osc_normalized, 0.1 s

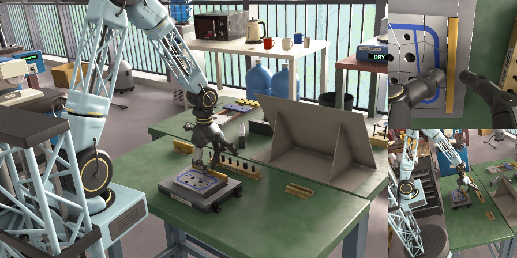R 545 -87 74, 5 2 -100, 98 -17 5, 22, tips 0 -24 175, 30 121 160, 0 21 178, -30 119 161. Camera -524 -843 767, 74 56 -38, 57 -82 -9

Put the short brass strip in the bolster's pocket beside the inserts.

[0.010, 0.015, 0.039, 0.000, 0.000, 0.000, 0.71, 0.000, 0.000, 0.000, 0.000, 0.007, -0.002, 0.000, 0.012, 0.003, 0.000, 0.000, 0.000]
